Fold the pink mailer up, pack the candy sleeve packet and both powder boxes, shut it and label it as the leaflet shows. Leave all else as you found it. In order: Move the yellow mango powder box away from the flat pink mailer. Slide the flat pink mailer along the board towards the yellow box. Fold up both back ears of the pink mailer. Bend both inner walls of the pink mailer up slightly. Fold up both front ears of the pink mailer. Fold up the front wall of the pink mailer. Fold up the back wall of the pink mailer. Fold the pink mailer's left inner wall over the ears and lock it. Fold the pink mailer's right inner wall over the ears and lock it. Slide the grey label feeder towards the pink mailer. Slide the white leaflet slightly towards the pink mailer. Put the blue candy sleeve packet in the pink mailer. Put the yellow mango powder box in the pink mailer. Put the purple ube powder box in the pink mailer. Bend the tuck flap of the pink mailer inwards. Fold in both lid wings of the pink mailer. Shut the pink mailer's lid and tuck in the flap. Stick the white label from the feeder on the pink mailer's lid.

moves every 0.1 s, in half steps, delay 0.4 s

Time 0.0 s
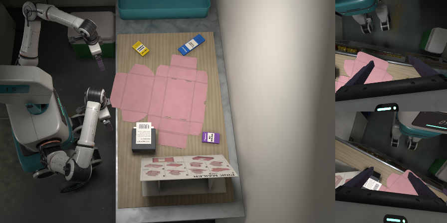C569 R449850376500600500464500593128e433801305 L435858460500600500464500593128e369805493

hold
R500496500 L500496500
R500488500e500488500 L500488500e500488500
R500478500e500476500 L500478500e500476500
R500468500e500466500 L500468500e500466500
R500460500e500462500 L500458500e500462500
R500450500e500458503 L500450500e500458497
R500450500e500458503 L500452500e500458497
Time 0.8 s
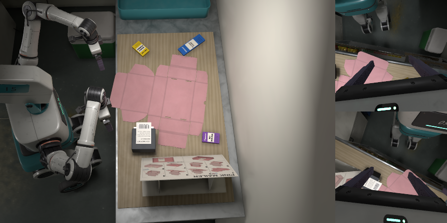C569 R449848376500600500464500593128e433800305 L435856460500600500464500593128e369804493

R500458500e500458500 L500458500e501460499
R500462500e500460500 L500460500e500460500
R500462500e500460500 L500462500e500460500
R500460500e500460500 L500462500e500460500
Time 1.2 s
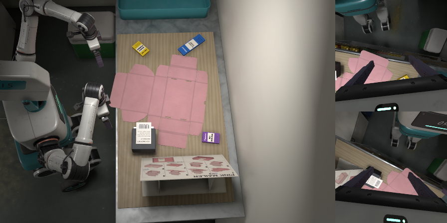C569 R449839376500600500464500593128e433792305 L435847460500600500464500593128e369796493

R500460500e500460500 L500460500e500460500
R500462500e500460500 L500462500e500460500
R500460500e500460500 L500460500e500460500
R500462500e501460499 L500462500e500460500
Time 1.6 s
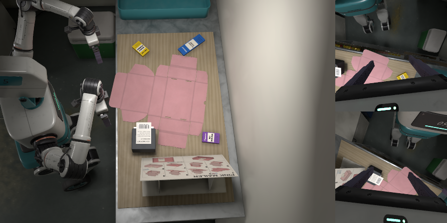C569 R449830376500600500464500593128e433783305 L435838460500600500464500593128e369787492

R500458500e500460500 L500458500e500460500
R500460500e500460500 L500460500e500460500
R500460500e500460500 L500460500e500460500
R500460500e500460500 L500460500e500460500
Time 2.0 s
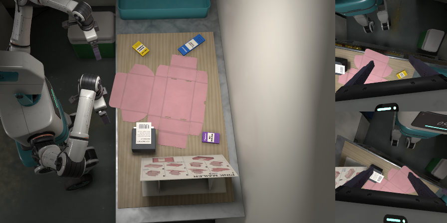C569 R449821376500600500464500593128e433774305 L435829460500600500464500593128e369778492

R500462500e500460500 L500460500e500460500
R500462500e500460500 L500462500e500460500
R500462500e501460499 L500462500e500460500
R500466500e501460499 L500466500e500462503
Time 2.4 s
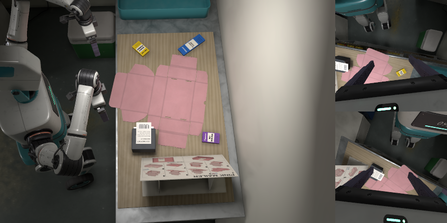C569 R449812376500600500464500593128e433766305 L435820460500600500464500593128e369769492

R500476500e502466496 L500476500e498466504
R500488500e500480497 L500488500e500482503
hold
hold
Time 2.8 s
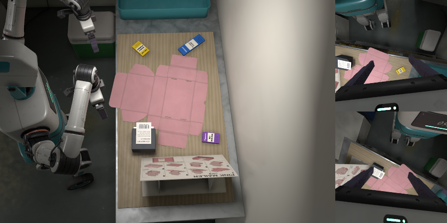C569 R449804376500600500464500593128e433757305 L435812460500600500464500593128e369760492

hold
hold
R514522501500534500460 L504520504500466500460
R528548501500570500460 L511542509500430500460e497496497
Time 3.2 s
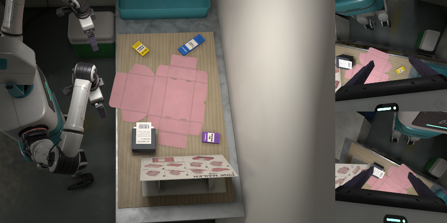C569 R449802376500600500464500593128e433752305 L435810460500600500464500593128e369756493

R535558500500584500460e509508498 L515550513500416500460
R535556500500584500460e517514498 L515548513500416500500e507510507
R534556499500582500460e524522497 L512548513500418500460e512520516
R534556502501582499460e523518498 L512550513500418500460e512520516
R534556502501584499460e524520500 L514548512500418500460e509516513
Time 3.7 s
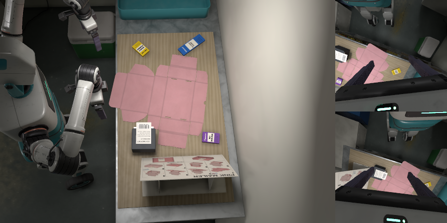C569 R452806376500600500489500599113e433752305 L436814461500600500441500581128e368756493

R533556500500584500460e521518502 L514548512500416500460e511518512
R534556499500582500460e522522504 L514548512501416499460e511520512
R534556502500582500460e518516505 L512550513501418499460e512522513
R534556502501584499479e521520505 L514550512499418499474e513526518
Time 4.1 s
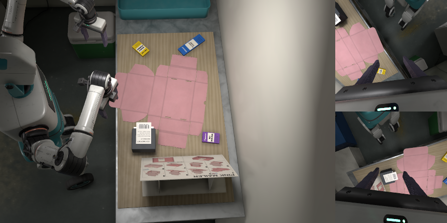C569 R460819376500600500550500587082e438756305 L439825464499600500405499531086e371759495

R534554502501584499500e522522504 L514548512497416500500e512524513
R532556503506582503500e526534496 L514548512494416500500e509530519
R532556503510582508500e526540487 L514548509489418499500e502534526
R532554503512582511500e527548479 L515548508485418498500e497540530
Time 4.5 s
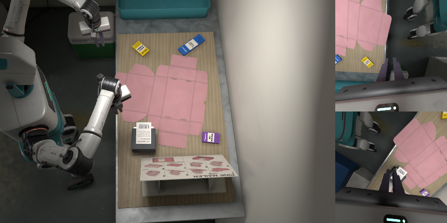C569 R467832376499600500591501541000e443760306 L441836466500600500405500469004e373763497

R532554506514582509500e521544478 L515548508485418498500e493538528
R534556507512582508500e518544478 L515548508485418498500e491542529
R534554504512580508500e514542479 L517548509485418498500e489538526
R534554504512580508500e512544478 L516548512483420499500e488534522
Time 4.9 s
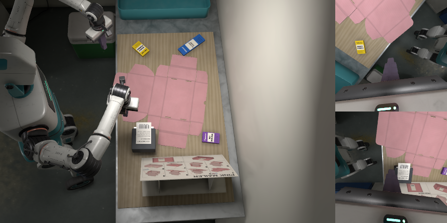C569 R474844377497600504598503480000e448767305 L444847469501600495441497419000e376769502

R532550503511576509500 L515544511486424499500e488534522
R521532502508548506500 L510526505492452500500e492526515
Le497510506
L500500500500498500500
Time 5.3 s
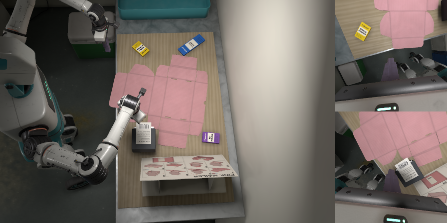C569 R481856378496599516568514428000e453777301 L448857471508599486499486401000e374778508

hold
hold
B500500506
B500500516
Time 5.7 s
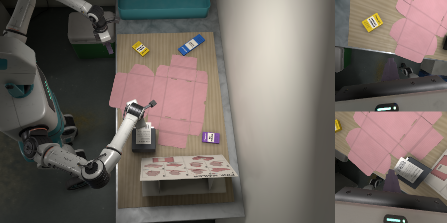C569 R486863379499597522537521409000e454781298 L450863472514598483534479408000e372783511

B500500527
R498500504 L497500503 B500500538
B500500548
B500500557
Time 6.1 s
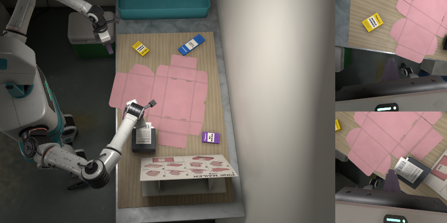C569 R486863380499597522537521410000e454781299 L450863472514598483535479409000e371783511

B500500564
L499500501 B500500570
B500500574
R500500503 B500500577
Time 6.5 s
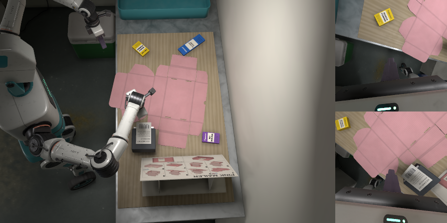C569 R485863394496597522547521414000e463781311 L439863482516598485544479413000e357783512

B500500578
B500500577
B500500575
B500500571
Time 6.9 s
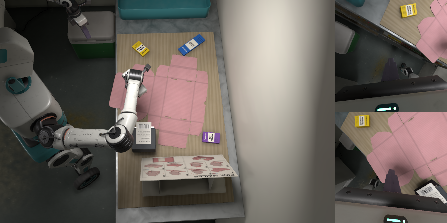C569 R480863421492598520564521426000e475781334 L416863498519598488562479424000e330783509

B500500565
R501498499 B500500558
B500500550
R501500499 B500500541
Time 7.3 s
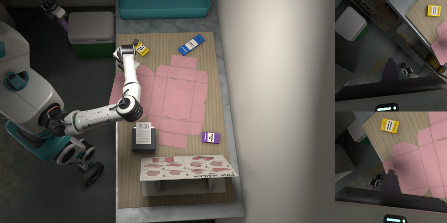C569 R468863449487598518580521443000e483781364 L387863508521598493578479440000e301783499

L503500500 B500500531
R501500499 B500500519
R501500499 B500500508
R503500497500502500500 L503500500
